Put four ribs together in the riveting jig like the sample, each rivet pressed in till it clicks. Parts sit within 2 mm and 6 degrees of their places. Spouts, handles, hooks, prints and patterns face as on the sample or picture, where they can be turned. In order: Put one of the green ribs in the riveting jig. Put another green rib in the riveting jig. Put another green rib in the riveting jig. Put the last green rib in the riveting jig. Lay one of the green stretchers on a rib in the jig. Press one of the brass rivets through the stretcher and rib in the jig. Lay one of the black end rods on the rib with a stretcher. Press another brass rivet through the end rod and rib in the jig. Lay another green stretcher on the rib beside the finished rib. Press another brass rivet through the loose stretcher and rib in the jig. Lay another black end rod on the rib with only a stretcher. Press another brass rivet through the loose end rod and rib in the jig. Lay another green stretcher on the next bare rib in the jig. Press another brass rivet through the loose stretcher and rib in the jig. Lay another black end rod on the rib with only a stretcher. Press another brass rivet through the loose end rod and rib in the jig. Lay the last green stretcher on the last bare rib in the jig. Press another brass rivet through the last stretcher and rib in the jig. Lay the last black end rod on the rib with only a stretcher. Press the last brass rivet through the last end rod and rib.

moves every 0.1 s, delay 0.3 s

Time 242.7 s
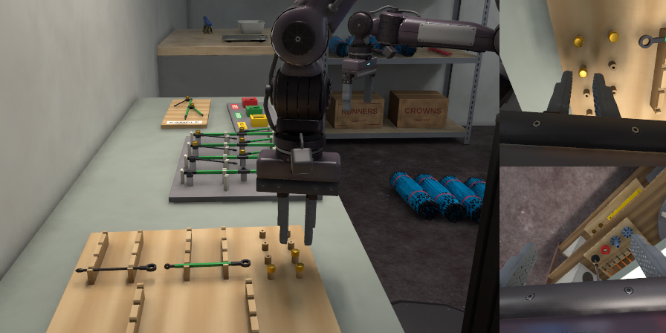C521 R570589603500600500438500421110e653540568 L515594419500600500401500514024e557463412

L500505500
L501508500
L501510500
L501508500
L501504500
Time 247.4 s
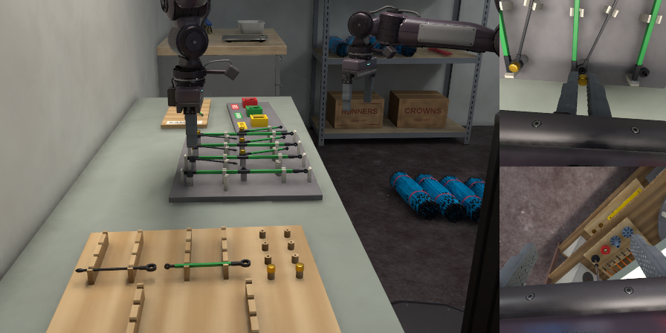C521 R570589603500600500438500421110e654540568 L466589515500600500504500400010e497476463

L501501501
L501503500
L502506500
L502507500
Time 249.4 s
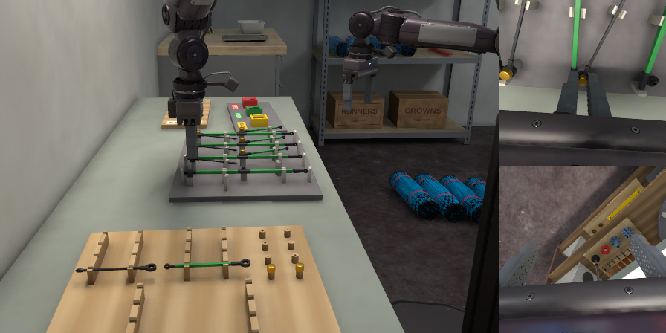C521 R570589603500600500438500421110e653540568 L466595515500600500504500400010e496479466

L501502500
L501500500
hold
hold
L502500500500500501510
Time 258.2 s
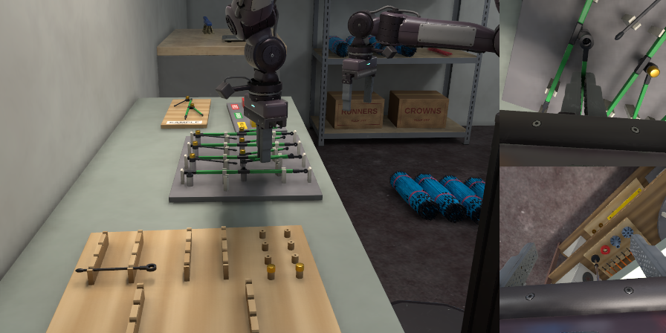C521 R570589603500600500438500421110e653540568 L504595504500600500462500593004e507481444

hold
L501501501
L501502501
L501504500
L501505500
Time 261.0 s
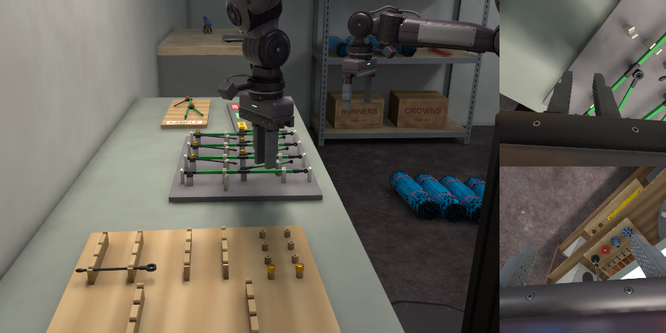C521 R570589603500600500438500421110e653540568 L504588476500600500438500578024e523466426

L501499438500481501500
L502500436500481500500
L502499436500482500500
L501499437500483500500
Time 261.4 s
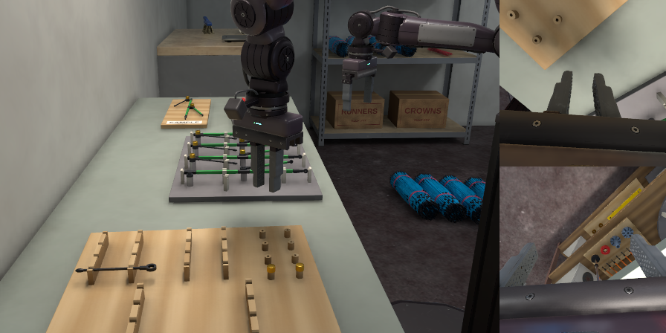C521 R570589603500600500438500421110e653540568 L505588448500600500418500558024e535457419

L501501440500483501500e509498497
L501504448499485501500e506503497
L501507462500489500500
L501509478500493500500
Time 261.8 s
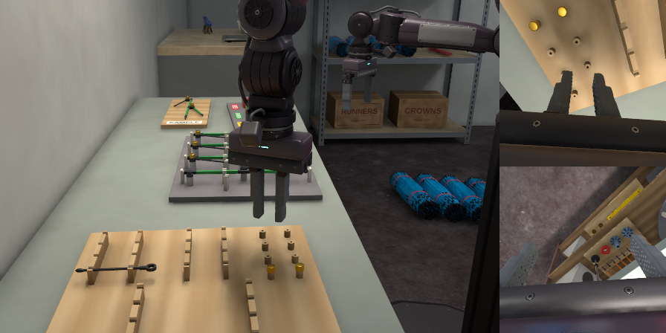C521 R570589603500600500438500421110e653540568 L505589420500600500406500533024e541453417

L501510491
L501508498
L501505501
L501502500
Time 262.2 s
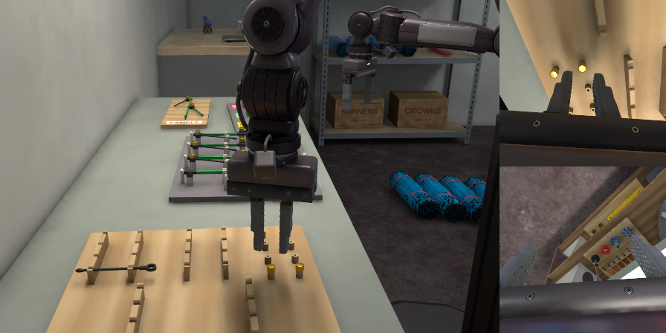C521 R570589603500600500438500421110e653540568 L505593408500600500402500522024e540456417

hold
hold
hold
L502502501
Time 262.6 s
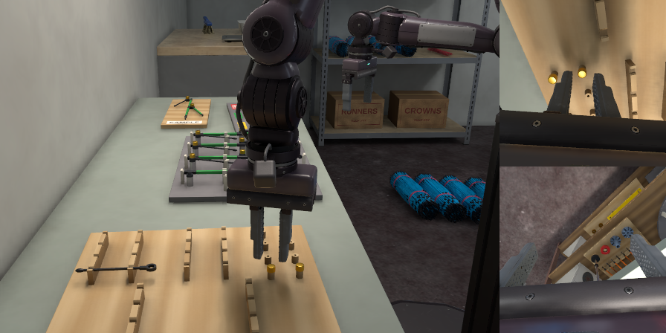C521 R570589603500600500438500421110e653540568 L505595408500600500402500522024e538457418

L502505500
L501508500
L501509500
L501507500
L501504500
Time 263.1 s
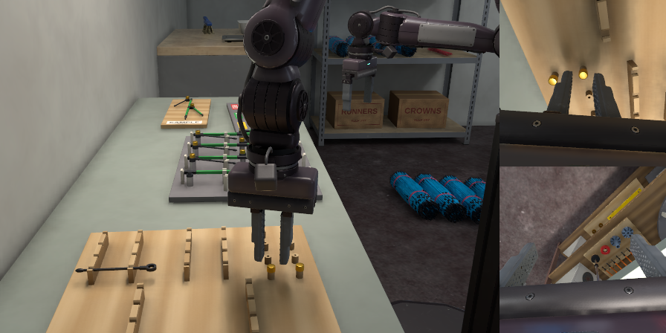C521 R570589603500600500438500421110e653540568 L505596409500600500403500522024e536458418

hold
hold
L501499500500500500476
hold
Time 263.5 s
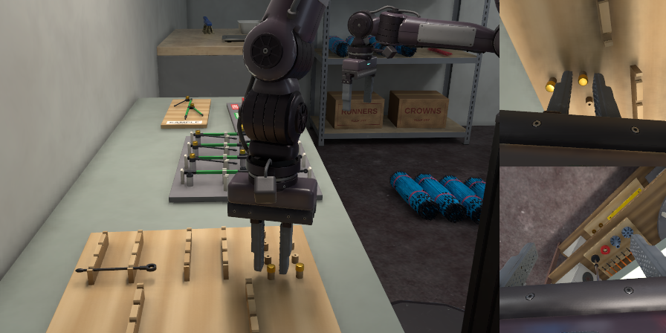C521 R570589603500600500438500421110e653540568 L505600408500600500403500522024e535460419

hold
hold
hold
hold
hold
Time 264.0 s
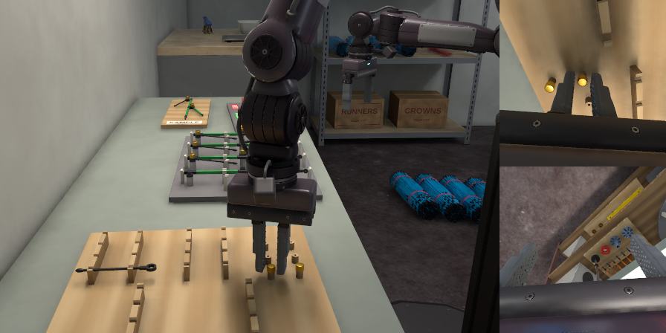C521 R570589603500600500438500421110e653540568 L505600408500600500403500522011e534460419

hold
L502494500
L501488500
L501481501
L502476503500499500500
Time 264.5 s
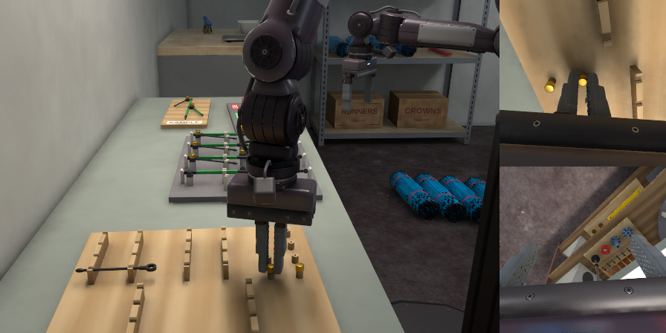C521 R570589603500600500438500421110e653540568 L505599408500600500403500522009e535459419

L501479512500496500500
L498486524500493500500
L496493539500488500500
L495497552500484500500
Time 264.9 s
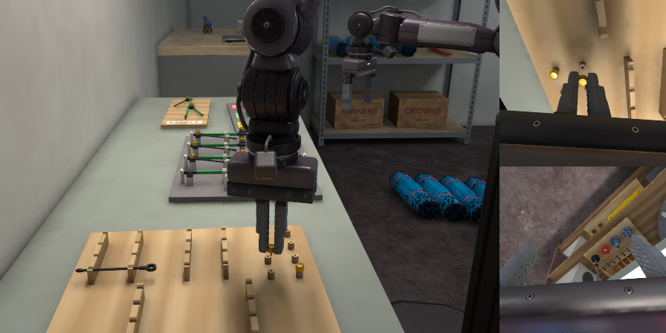C521 R570589603500600500438500421110e653540568 L505590411500600500402500520009e541454417

L494499559500483500500
L494500561500482500500
L494500561500482500500
L494499561501482500500
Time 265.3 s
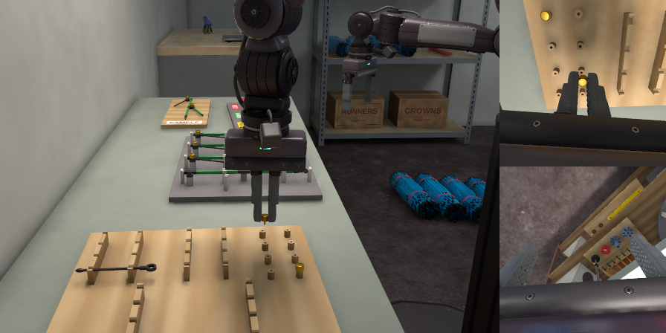C521 R570589603500600500438500421110e653540568 L502588432500600500400500498009e540455417

L494499560501481500500
L494499560500481500500
L494499561500482500500
L494500561500482500500
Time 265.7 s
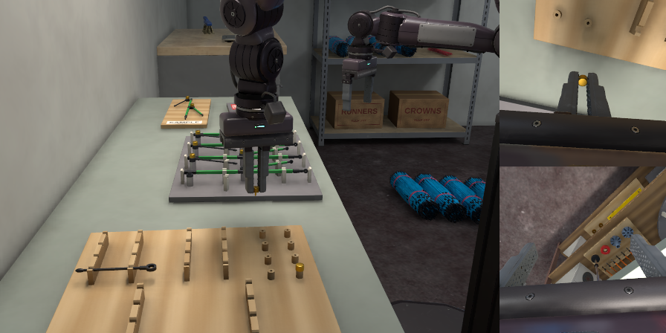C521 R570589603500600500438500421110e653540568 L499588459500600500405500470009e531462421

L495500560500482500500
L495499555500483500500
L496500542500486500500
L498500529500490500500
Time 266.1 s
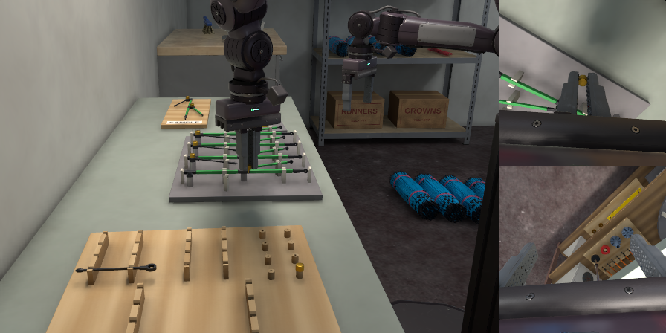C521 R570589603500600500438500421110e653540568 L496589486500600500416500445009e516472432

L500500515
L501500505e495499506
L501501501501499500500
hold
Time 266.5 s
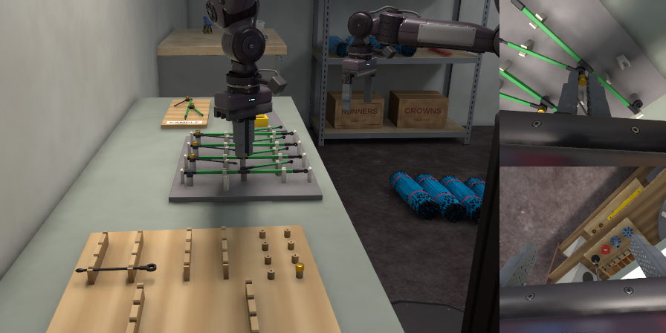C521 R570589603500600500438500421110e653540568 L494589500500600499426500433009e508477441

L501500500500500500500
L501499500
hold
hold
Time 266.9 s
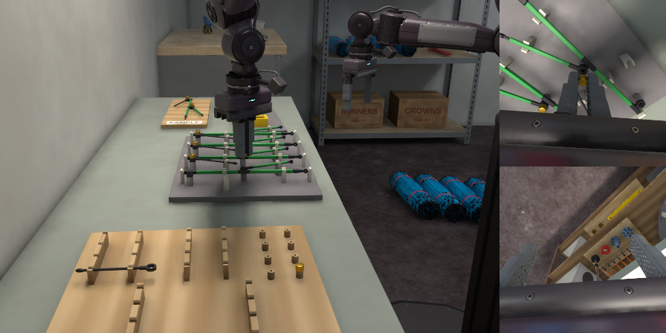C521 R570589603500600500438500421110e653540568 L494589500500600500426500433009e508476441

L501501500
L501503500
L502505501
L502508501
L501509500
L501507500
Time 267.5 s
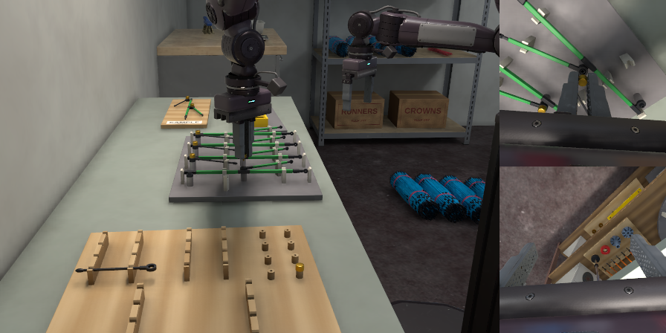C521 R570589603500600500438500421110e653540568 L494591500500600500426500433009e507477442

L501505500
hold
L502500500
hold
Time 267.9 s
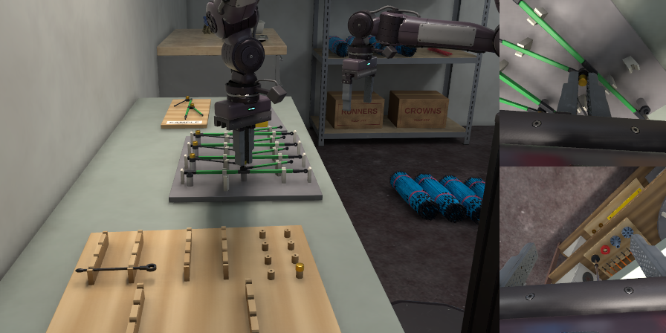C521 R570589603500600500438500421110e653540568 L494594500500600500426500433009e507478443

hold
hold
L501501500
L501504500
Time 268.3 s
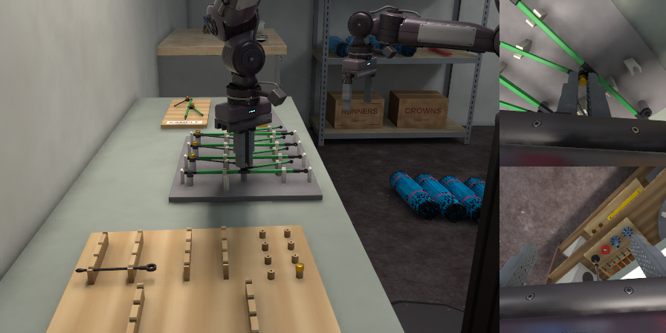C521 R570589603500600500438500421110e653540568 L494595500500600500426500433009e507478443

L501505500
L501507500
L501508500
L501509500
hold
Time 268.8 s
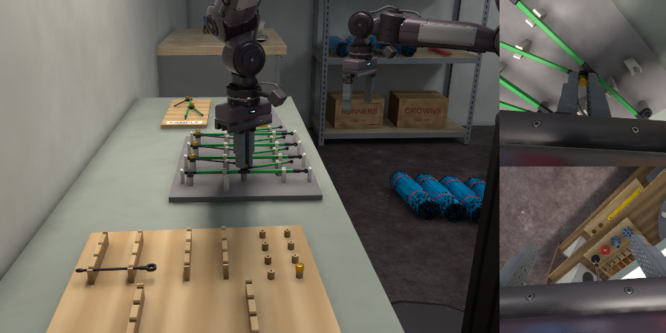C521 R570589603500600500438500421110e653540568 L494595500500600500426500433009e507479444

L501508500500500500500
L501505500
L501502500
L501500500
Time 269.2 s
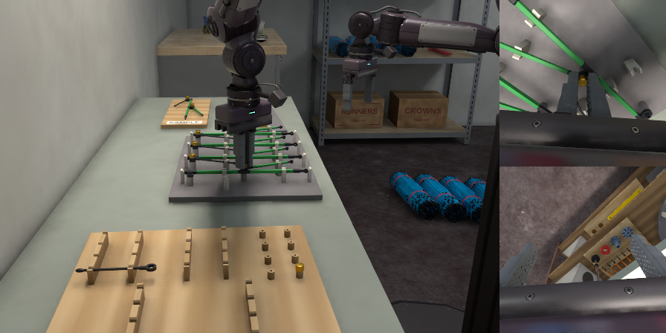C521 R570589603500600500438500421110e653540568 L494596500500600500426500432010e506479444

L501499500
hold
hold
L501499500500500500510
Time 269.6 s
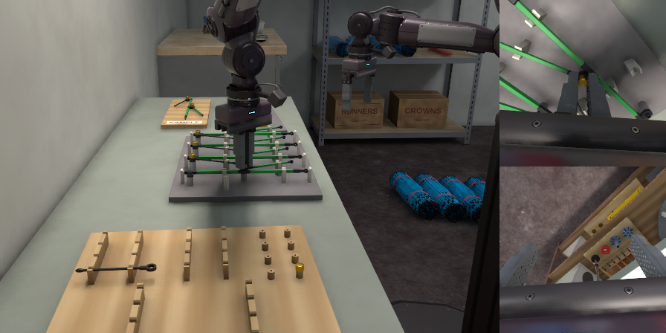C521 R570589603500600500438500422110e653540568 L494596500500600500426500433009e507479444

L501499500500500500508
hold
hold
hold
L501497500
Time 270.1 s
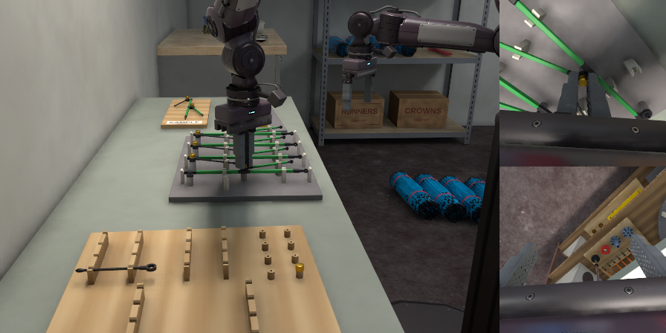C521 R570589603500600500438500421110e653540568 L494595500500600500426500433020e507479444

L501494500
L501489500
L501485500
L499486494500498500500
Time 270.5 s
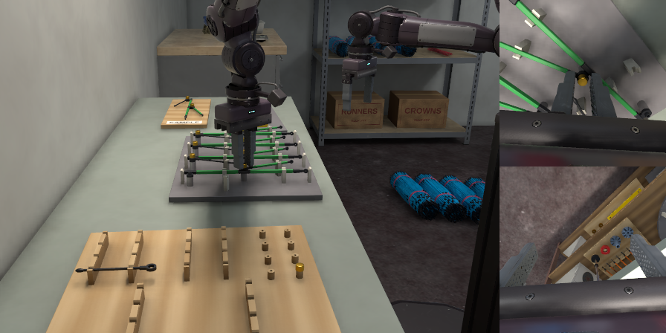C521 R570589603500600500438500421110e653540568 L494594500500600500426500432017e507478443

L495489484500495500500
L488493471500492500500
L482497458500489500500
L479500449500486500500
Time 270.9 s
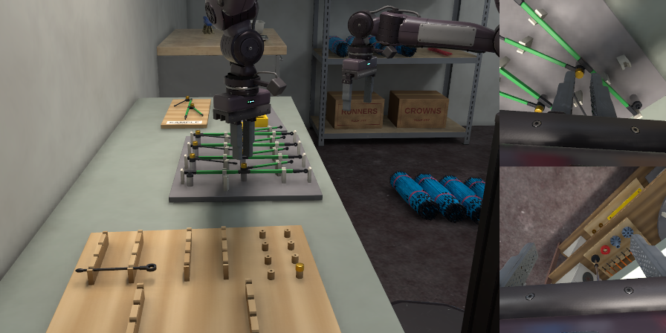C521 R570589603500600500438500421110e653540568 L493589497500600500429500430017e510475439

L478500446500485500500
L477499446500485500500
L477499447500485501500
L478499447499485501500
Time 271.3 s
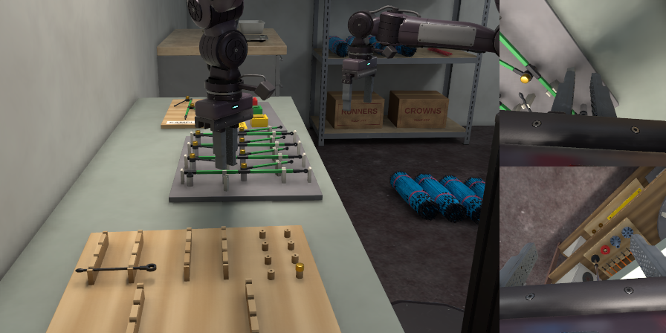C521 R570589603500600500438500421110e653540568 L483589475500600500444500417017e517470430

L477498446500485500500
L477499446500485500500
L477499447500485501500
L477499446500484501500
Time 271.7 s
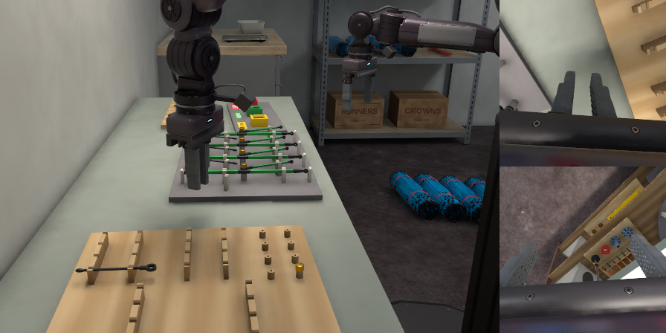C521 R570589603500600500438500421110e653540568 L473588451500600500465500406017e522468427

L478499446499484500500
L478499448499485500500
L478500449500486500500
L482503456500488501500
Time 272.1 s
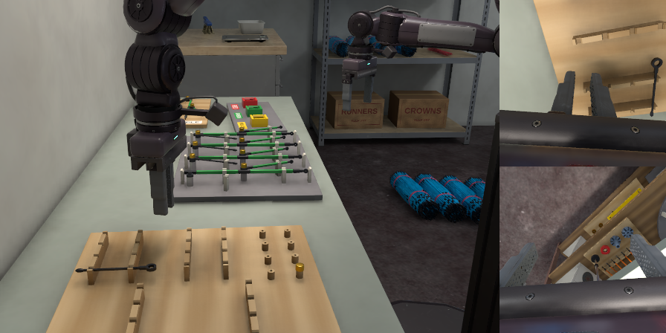C521 R570589603500600500438500421110e653540568 L462588427500600500488500401017e520469428

L487506468499491501500e483519520
L493508481499495501500
L496507493
L502507498
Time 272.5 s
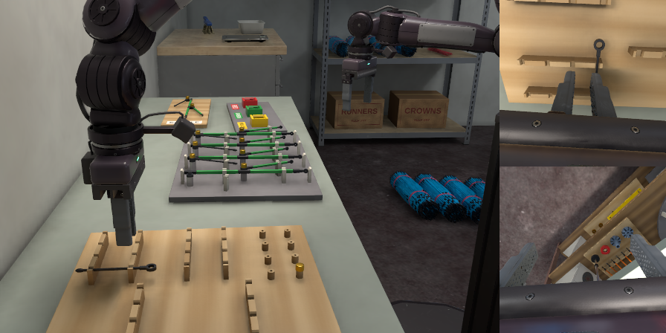C521 R570589603500600500438500421110e653540568 L454591408500600500507500400017e513477436

L502504501
L501501500
hold
hold
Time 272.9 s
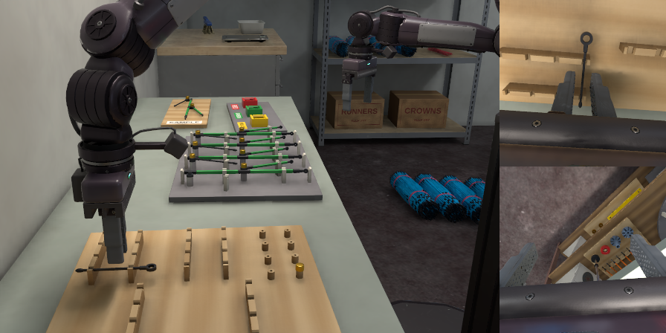C521 R570589603500600500438500422110e653540568 L453594406499600500508500400017e511480438

hold
L502501500
L502504500
L501507501
L501509501
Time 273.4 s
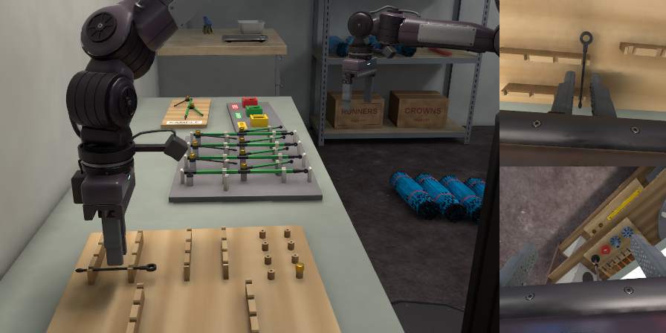C521 R570589603500600500438500421110e653540568 L453594406499600500508500400017e511481439

L502507500
L502504500
L502501500500500500500
hold
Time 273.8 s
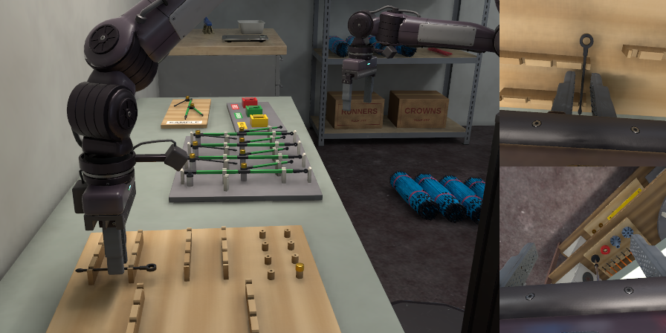C521 R570589603500600500438500421110e653540568 L453598406500600500508500400017e510485441

hold
L501498501500500500482
hold
hold
hold
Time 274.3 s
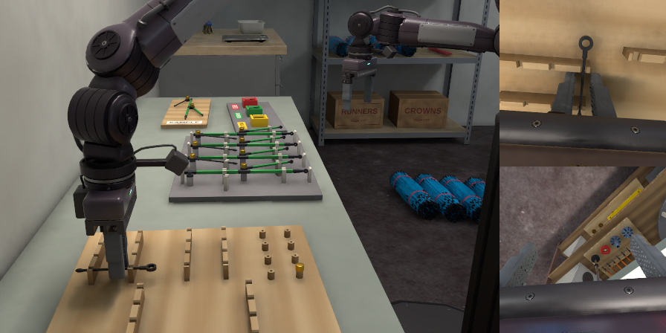C521 R570589603500600500438500421110e653540568 L453599406500600500508500400017e510486441

hold
hold
hold
hold
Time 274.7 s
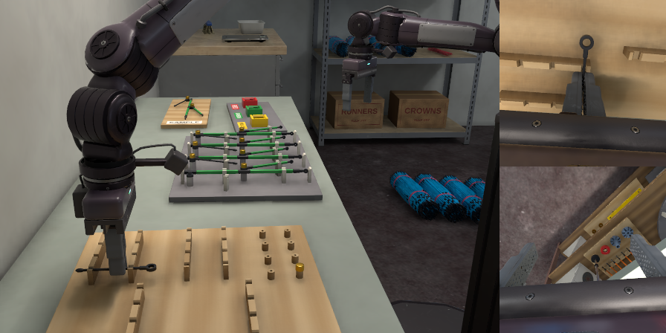C521 R570589603500600500438500421110e653540568 L453599406500600500508500400002e510486441

L502498501
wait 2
L502493501
L502487501
L502481500
L502477501500501500500
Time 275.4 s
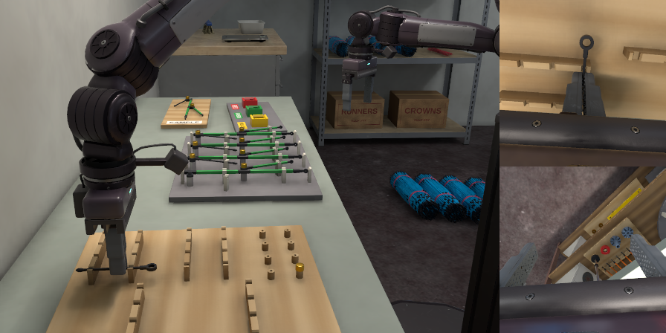C521 R570589603500600500438500421110e653540568 L453598406500600500508500400002e510484441

L504479506500507500500
L506486513500515500500
L508493521500525500500
L510497527500533500500
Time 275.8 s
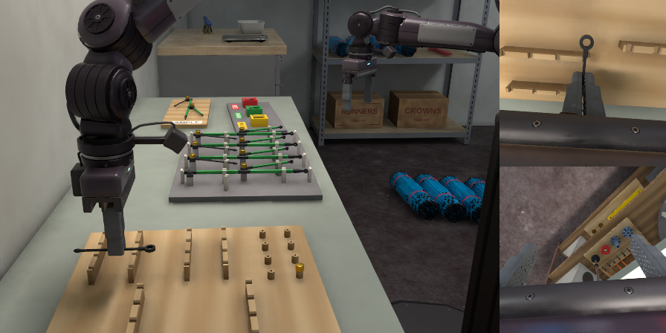C521 R570589603500600500438500422110e653540568 L453590408500600500503500400002e512477436

L511498530500537500500
L511498532500538500500
L511499532500538500500
L510499533500539500500
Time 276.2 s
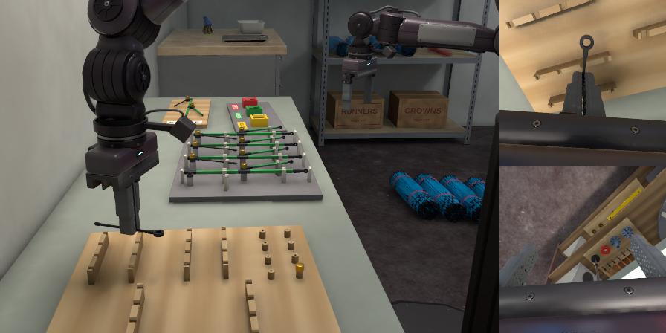C521 R570589603500600500438500421110e653540568 L457588419500600500458500409002e516472431

L511499532500539500500
L511499532500539500500
L511499531500539500500
L511499532500539500500
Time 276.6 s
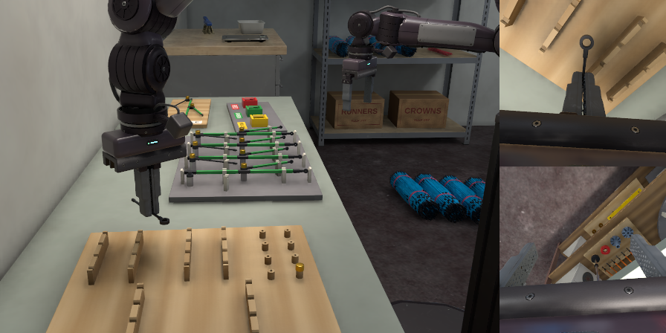C521 R570589603500600500438500421110e653540568 L461588433499600500414500449002e519470429

L512500532500539499500
L511499532500538500500
L510499532500538500500
L511499532500539500500
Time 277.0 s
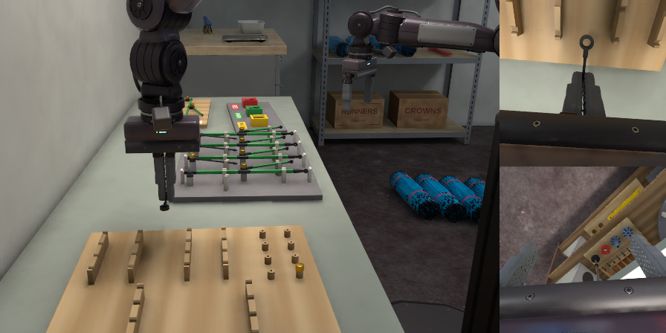C521 R570589603500600500438500421110e653540568 L465588447500600500400500507002e519469429

L511499532500539500500
L511499532500539500500
L511499532500539500500
L511499531500539500500
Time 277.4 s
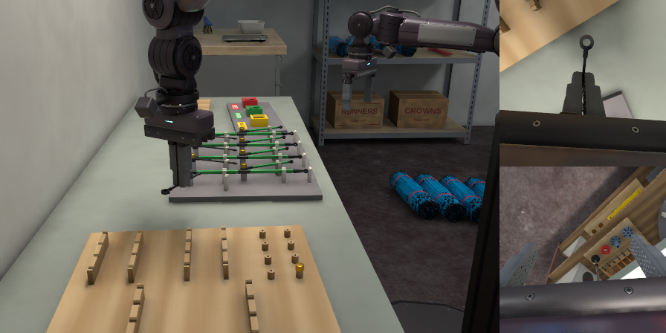C521 R570589603500600500438500421110e653540568 L469588461500600500421500561002e517470430

L511499532500539500500
L511499532500538500500e488503512
L510500531500537500500e486501514
L509502530501536500500e488503514
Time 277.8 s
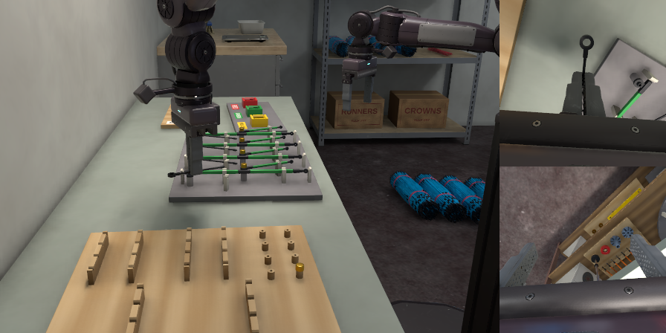C521 R570589603500600500438500421110e653540568 L474588476500600500470500595002e514472434

L508505522500528500500
L507509515500519500500
L504510508500510500500
L502510502
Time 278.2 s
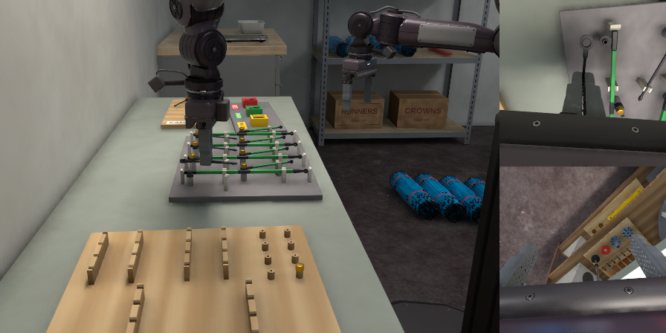C521 R570589603500600500438500421110e653540568 L477590488500600500521500598002e509474439

L501506500
L501503500
hold
hold
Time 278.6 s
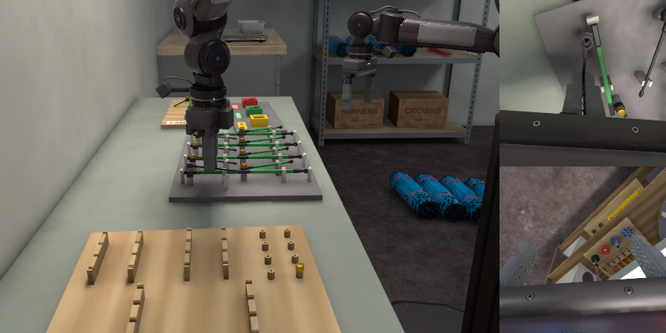C521 R570589603500600500438500421110e653540568 L478594490500600500530500595002e507475442

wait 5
L501501500
L501503500
L501504499
L501505500
